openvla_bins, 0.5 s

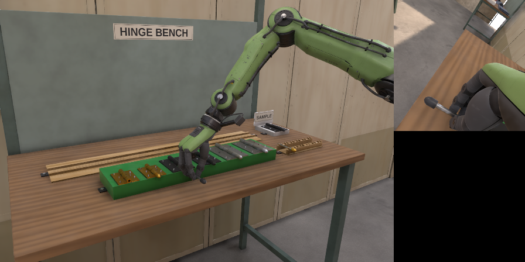R -6 122 892, -1 97 25, -87 12 -48, 2, tips 15 38 125, 24 55 126, 6 56 125, -10 43 56. Base. Camera 431, 2 -96 -29

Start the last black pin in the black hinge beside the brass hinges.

125 127 133 128 129 126 0 128 128 128 128 128 128 128 127 128 128 128 128 128 128 128
